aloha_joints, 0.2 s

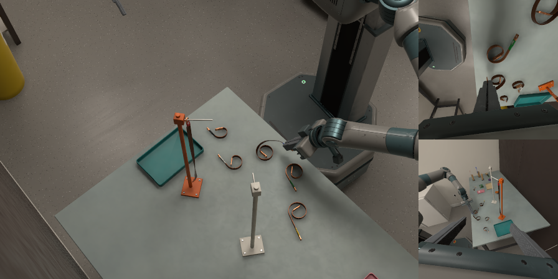R joints 79 40 -38 82 -66 97 -21, 651 -189 1304, -1 79 -61, 94 -20 -27, 128. L joints 71 73 -106 127 -107 36 160, 442 260 870, 18 -51 -84, 96 29 3, 2. Torso joints 774. Camera 1094 871 2474, -25 -43 -87, -82 57 -5
[1.246, 1.275, -1.843, 2.218, -1.863, 0.625, 2.795, 0.01, 1.374, 0.692, -0.660, 1.428, -1.152, 1.688, -0.364, 1.00, 0.774]

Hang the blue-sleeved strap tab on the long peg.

[1.417, 1.225, -1.779, 2.338, -1.824, 0.954, 2.828, 0.00, 1.374, 0.692, -0.660, 1.428, -1.152, 1.688, -0.365, 1.00, 0.774]
